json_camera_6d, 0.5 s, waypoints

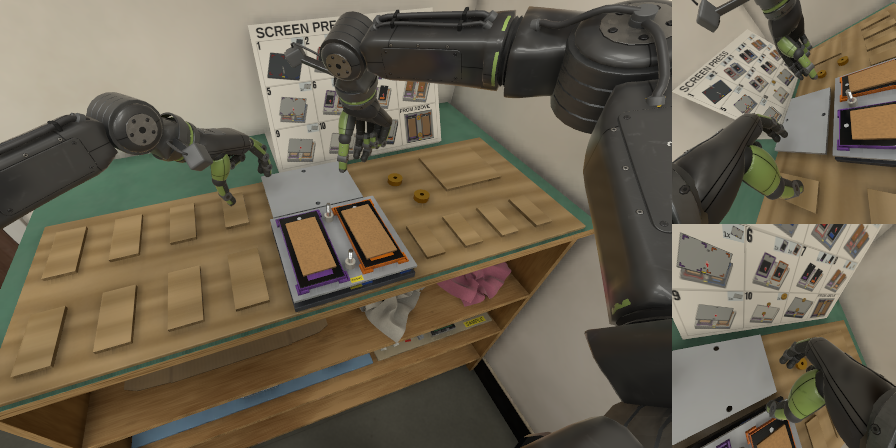R 32 -124 633, -13 83 54, 48 -43 76, 60, tips 15 9 124, 23 84 125, 6 84 125, -10 41 65, -21 39 59. L -161 -74 600, 12 59 79, -59 69 -42, 70, tips 15 -5 124, 24 -89 125, 6 -90 125, -10 -40 66, -22 -39 59. Base. Head -19 46. Camera 465, 0 -69 -72
{"right": {"position": [0.032, -0.124, 0.633], "rotation": [-0.866, -0.359, 0.348, 0.484, -0.426, 0.765], "gripper": 0.060, "thumb": [0.015, 0.009, 0.124], "index": [0.023, 0.084, 0.125], "middle": [0.006, 0.084, 0.125], "ring": [-0.010, 0.041, 0.065], "little": [-0.021, 0.039, 0.059]}, "left": {"position": [-0.161, -0.074, 0.600], "rotation": [0.795, 0.420, -0.438, -0.594, 0.686, -0.421], "gripper": 0.070, "thumb": [0.015, -0.005, 0.124], "index": [0.024, -0.089, 0.125], "middle": [0.006, -0.090, 0.125], "ring": [-0.010, -0.040, 0.066], "little": [-0.022, -0.039, 0.059]}, "base": [0.000, 0.000, 0.000], "head": [-0.330, 0.801]}

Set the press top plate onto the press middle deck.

{"right": {"position": [0.033, -0.105, 0.663], "rotation": [-0.864, -0.363, 0.349, 0.487, -0.429, 0.760], "gripper": 0.060, "thumb": [0.015, 0.010, 0.124], "index": [0.023, 0.084, 0.125], "middle": [0.006, 0.084, 0.125], "ring": [-0.010, 0.041, 0.066], "little": [-0.021, 0.039, 0.059]}, "left": {"position": [-0.118, -0.104, 0.654], "rotation": [0.632, 0.558, -0.538, -0.755, 0.600, -0.264], "gripper": 0.070, "thumb": [0.015, -0.004, 0.124], "index": [0.024, -0.089, 0.125], "middle": [0.007, -0.090, 0.125], "ring": [-0.010, -0.040, 0.065], "little": [-0.021, -0.039, 0.059]}, "base": [0.000, 0.000, 0.000], "head": [-0.329, 0.801]}
